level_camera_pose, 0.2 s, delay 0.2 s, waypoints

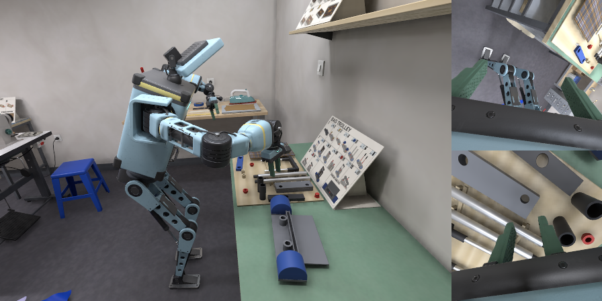R 188 522 915, 12 99 1, -70 9 -71, 34. L -102 446 1650, 21 81 -54, 31 -58 -75, 110. Base. Camera 1403, -3 40 91, 100 7 0
R547630479512599501430509429034 L475611662521581446531442425110 B500500500

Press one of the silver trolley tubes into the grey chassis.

R549638490508600501493501400034 L474611662522581445530441425110
